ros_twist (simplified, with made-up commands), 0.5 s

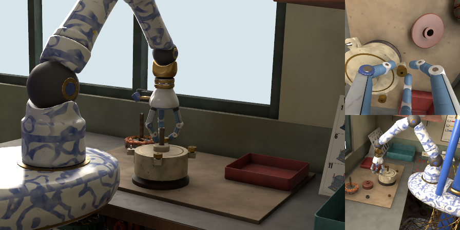R 485 166 120, 0 0 -100, 100 5 0, 34, tips 0 -26 146, 22 13 146, -9 21 145. Base. Camera -407 -1039 473, 60 78 -19, 80 -60 3

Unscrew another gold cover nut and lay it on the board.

twist: {linear: {x: 0.003, y: -0.006, z: 0.000}, angular: {x: 0.00, y: 0.00, z: 0.00}}
gripper: {position: 0.035}
thumb: {thumb_x: 0.000, thumb_y: 0.000, thumb_z: 0.000}
index: {index_x: 0.000, index_y: 0.000, index_z: 0.000}
middle: {middle_x: -0.031, middle_y: -0.010, middle_z: 0.007}
cmd_vel: {linear: {x: 0.000, y: 0.000}, angular: {z: 0.000}}
